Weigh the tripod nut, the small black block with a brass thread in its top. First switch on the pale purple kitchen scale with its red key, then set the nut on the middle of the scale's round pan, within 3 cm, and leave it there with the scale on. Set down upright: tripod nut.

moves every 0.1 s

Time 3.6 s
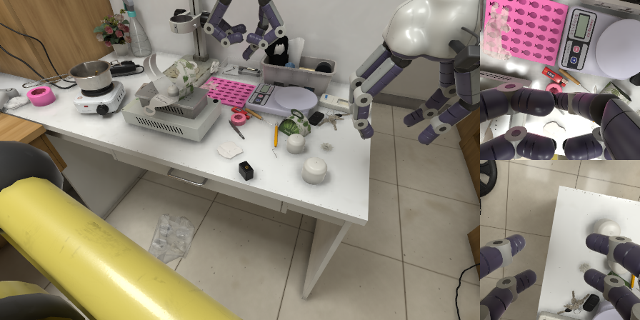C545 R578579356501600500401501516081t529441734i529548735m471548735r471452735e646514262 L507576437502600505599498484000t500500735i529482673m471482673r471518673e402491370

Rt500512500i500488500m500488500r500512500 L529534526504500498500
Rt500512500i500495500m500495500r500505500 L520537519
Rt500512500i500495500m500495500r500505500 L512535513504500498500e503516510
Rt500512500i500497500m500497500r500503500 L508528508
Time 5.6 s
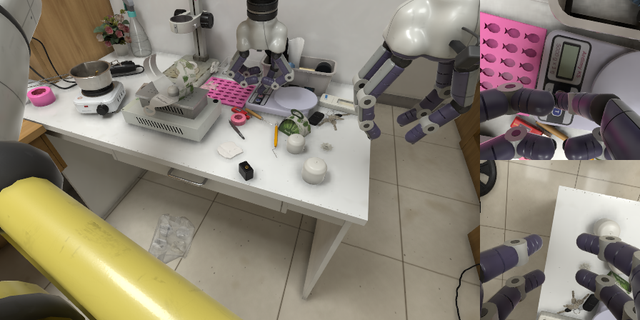C545 R578579356500600500401500516047t529463734i529536734m471536734r471464734e646515262 L518612450505599509599497483000t500500735i529482673m471482673r471518673e415509381

hold
hold
hold
L500502500
L500504500
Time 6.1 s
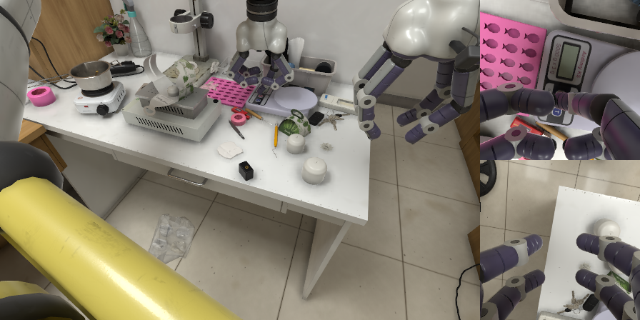C545 R578579356500600500401500516047t529463734i529536734m471536734r471464734e646515262 L518613450505599510599497483000t500500735i529482673m471482673r471518673e414509382

L500506500
L500506500
L500506500
L500500500
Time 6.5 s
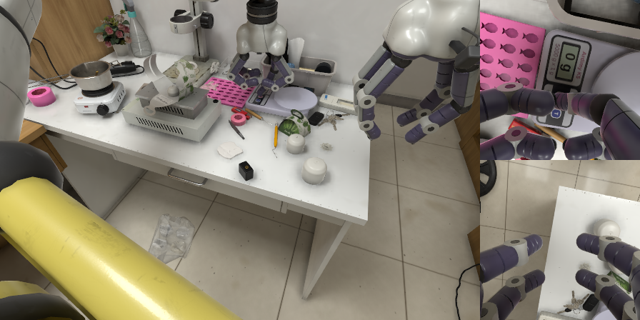C545 R578579356500600500401500516047t529463734i529536734m471536734r471464734e646515262 L518614450505599510599497483000t500499734i529482673m471482673r471518673e414509382

hold
hold
hold
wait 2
L499491499
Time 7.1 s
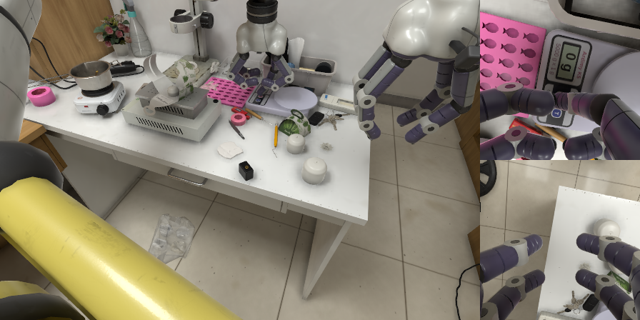C545 R578579356500600500401500516047t529463734i529536734m471536734r471464734e646515262 L518614450505599510599497483000t500500735i529482673m471482673r471518673e414509382

L499480499
L499470498e496492496
L499467498e497492496
L499469499e498491495
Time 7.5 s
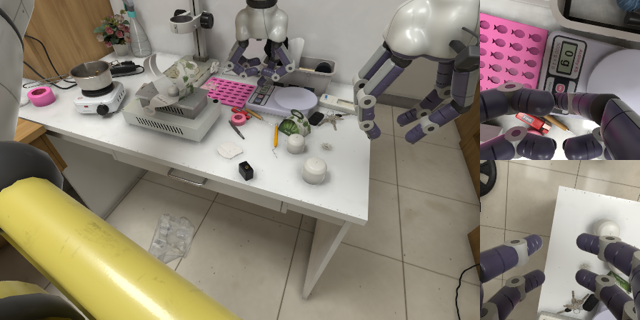C545 R578579356500600500401500516047t529463734i529536734m471536734r471464734e646515262 L517603449505599510599496483000t500500735i529482673m471482673r471518673e413505380

L500472499e500493496
L500484499
L500496500
hold
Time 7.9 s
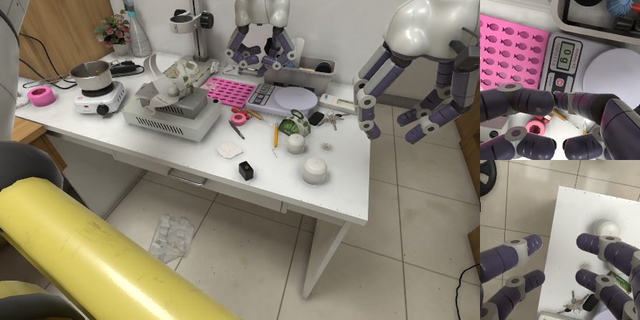C545 R578579356500600500401500516047t529463734i529536734m471536734r471464734e646515262 L517595448505599510599497483000t500500735i529482673m471482673r471518673e413503379

hold
R491500499504496501500 L499491500
R482502499509493501500 L497482500
R473503498511492501500 L494472499
